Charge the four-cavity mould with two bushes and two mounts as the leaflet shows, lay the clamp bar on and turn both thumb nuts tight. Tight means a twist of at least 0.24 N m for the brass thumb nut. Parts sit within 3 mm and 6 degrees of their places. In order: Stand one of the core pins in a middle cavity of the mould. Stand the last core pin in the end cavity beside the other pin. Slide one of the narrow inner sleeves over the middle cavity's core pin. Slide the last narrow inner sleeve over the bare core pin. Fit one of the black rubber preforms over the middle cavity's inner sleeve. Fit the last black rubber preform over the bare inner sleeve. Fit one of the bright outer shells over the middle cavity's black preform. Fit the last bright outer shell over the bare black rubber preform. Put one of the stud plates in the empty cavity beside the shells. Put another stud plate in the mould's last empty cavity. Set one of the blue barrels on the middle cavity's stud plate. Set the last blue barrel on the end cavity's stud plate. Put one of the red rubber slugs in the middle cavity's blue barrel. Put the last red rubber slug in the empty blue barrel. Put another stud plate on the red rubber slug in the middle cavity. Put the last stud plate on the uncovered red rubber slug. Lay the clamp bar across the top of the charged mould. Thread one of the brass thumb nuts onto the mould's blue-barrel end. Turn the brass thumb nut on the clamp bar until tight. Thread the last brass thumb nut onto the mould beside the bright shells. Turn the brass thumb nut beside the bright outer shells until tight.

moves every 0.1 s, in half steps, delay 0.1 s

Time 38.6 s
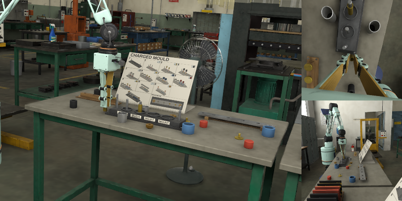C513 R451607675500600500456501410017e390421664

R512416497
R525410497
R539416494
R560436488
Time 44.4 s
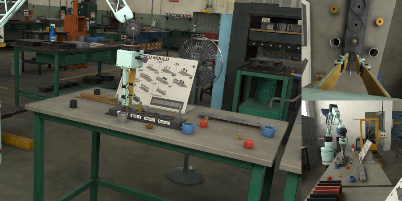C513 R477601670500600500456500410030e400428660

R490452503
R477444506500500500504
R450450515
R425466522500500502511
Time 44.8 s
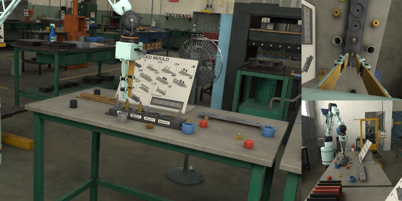C513 R475591671501600500456501410030e392423660

R409484526
R402498528500500502505
R400512527
R400518529500500504505
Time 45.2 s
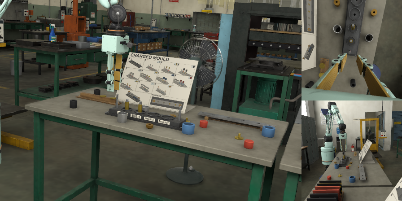C513 R457587676502600500456501410046e378414662

R402522528
R402522528502500504504
R402522528
R402524528502500504506
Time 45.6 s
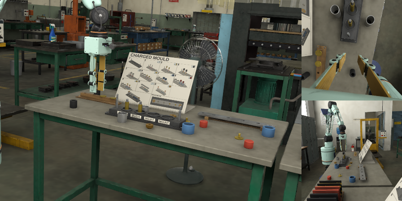C513 R436591682502600500456500410055e369410665

R407524526
R413526525
R427528520
R446530516
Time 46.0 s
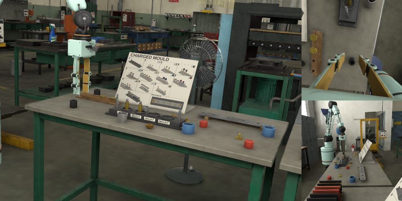C513 R416597687502600500456500410061e363408669

R469528507
R488524503
R498514500
hold
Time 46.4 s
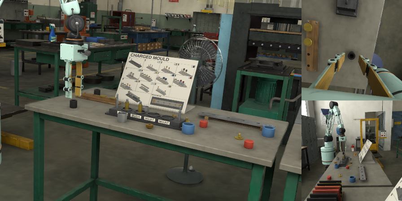C513 R408602689501600500456500410061e365409673

hold
hold
hold
hold
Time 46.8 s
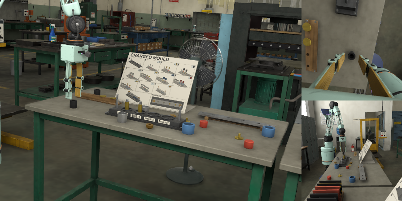C513 R409603689500600500456500410061e366410673

hold
R502518500
R502534502
R502542502
R498536500
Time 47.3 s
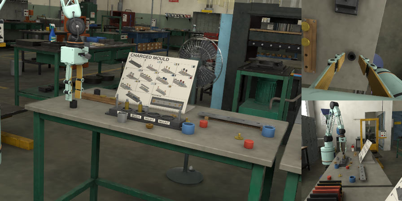C513 R409607689500600500456500410061e370412674

R500526500
R500516500
R500506500
hold
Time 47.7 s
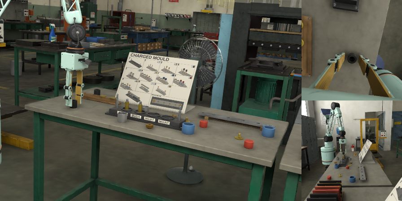C513 R409612690500600500456500410061e376415677

hold
R498500500500500500466
R500500500
hold
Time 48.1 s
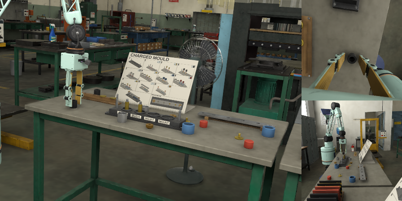C513 R409613690500600500456500410061e376415677

hold
hold
hold
hold
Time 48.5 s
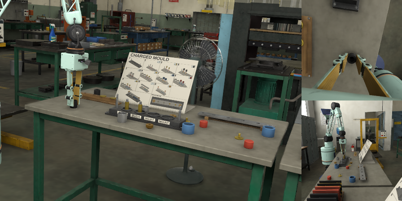C513 R409613690500600500456500410035e376415677

hold
R500492500
R500482498
R507466495
R517454490
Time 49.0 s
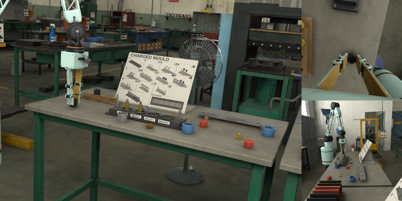C513 R409610689500600500456500410035e374414676

R539450476
R562454463
R580464452
R584474447
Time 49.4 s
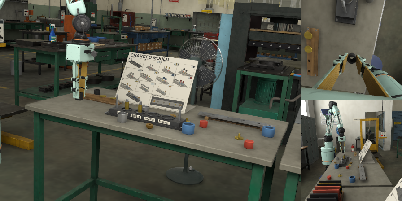C513 R419600683499600501456501410035e368410669

R588482445496500498500
R588486445
R590488447
R590488449
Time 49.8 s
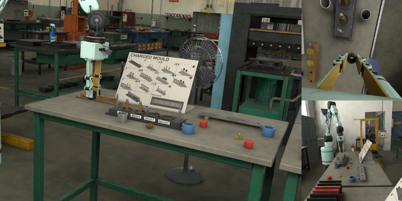C513 R437596672498600501456501410035e374412661

R592488454
R593488456
R597488462
R598488470
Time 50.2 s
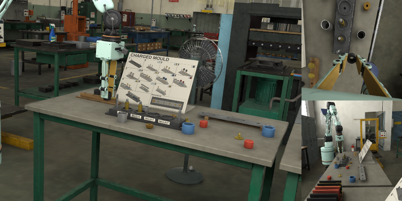C513 R456593663498600501456500410035e382416656

R600490483
R603490493
R602492505
R595496512
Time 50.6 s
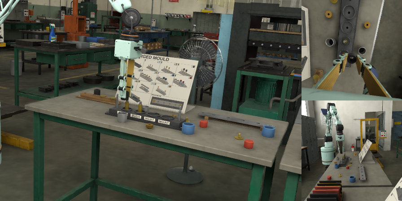C513 R477590660498600500456499410035e393423654

R579504515
R561512511
R536520506
R514520504
